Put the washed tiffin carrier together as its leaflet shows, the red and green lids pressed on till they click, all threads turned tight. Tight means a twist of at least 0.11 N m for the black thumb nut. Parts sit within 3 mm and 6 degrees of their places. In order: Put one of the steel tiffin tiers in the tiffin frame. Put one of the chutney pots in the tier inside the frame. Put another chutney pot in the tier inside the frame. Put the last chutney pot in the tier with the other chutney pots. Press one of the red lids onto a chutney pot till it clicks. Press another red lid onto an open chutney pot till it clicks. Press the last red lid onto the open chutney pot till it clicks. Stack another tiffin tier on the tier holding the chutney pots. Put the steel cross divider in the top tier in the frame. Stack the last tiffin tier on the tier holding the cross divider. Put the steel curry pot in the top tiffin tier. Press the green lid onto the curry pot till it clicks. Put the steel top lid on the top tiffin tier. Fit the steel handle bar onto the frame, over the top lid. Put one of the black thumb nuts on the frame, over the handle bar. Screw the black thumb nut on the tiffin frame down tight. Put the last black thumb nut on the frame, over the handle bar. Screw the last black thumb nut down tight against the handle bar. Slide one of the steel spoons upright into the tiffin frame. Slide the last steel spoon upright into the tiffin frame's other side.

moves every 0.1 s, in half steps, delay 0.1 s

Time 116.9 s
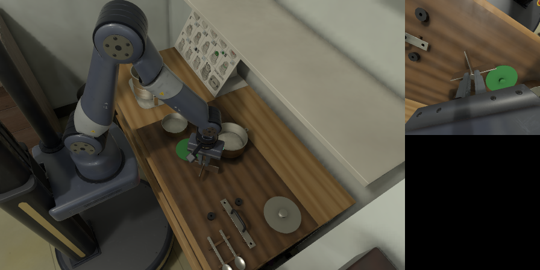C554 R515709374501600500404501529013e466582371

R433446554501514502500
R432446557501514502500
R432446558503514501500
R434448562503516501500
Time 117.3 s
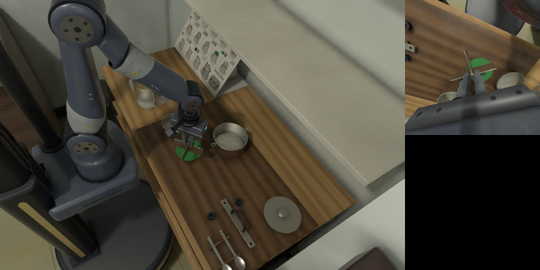C554 R501697386501600499408501539013e446576373

R437448567501516502500
R445450575501514502500
R449454579502514504500
R453456584504516503500
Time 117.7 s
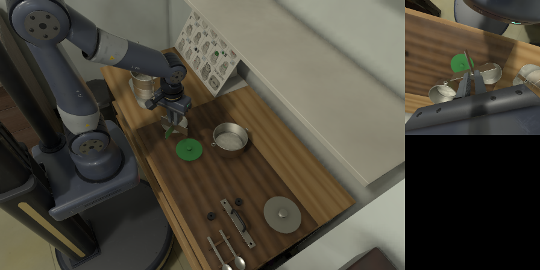C554 R487686402501600499413501550013e430574371

R459458586503516501500
R459460592501516502500
R460460594501514502500
R461460591501514502500
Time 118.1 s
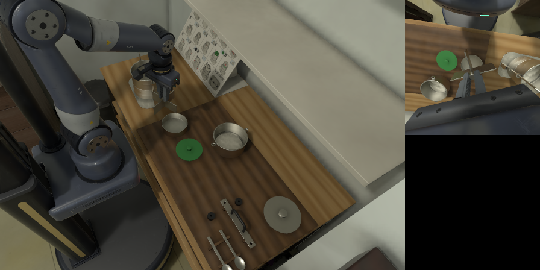C554 R478677421501600499420501560013e427574369

R461460591503516501500
R462462589503516501500
R463462590501514502500
R462460593501514502500
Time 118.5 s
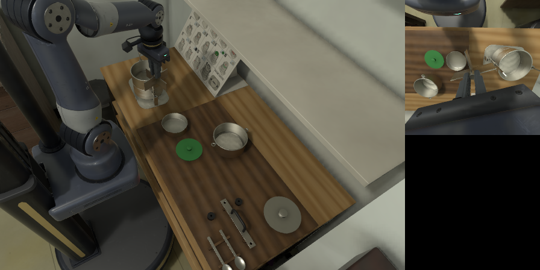C554 R470668441501600499427501568013e430574373

R461460591501514502500
R462462589501516502500
R461466591501516502500
R462484589501518502500
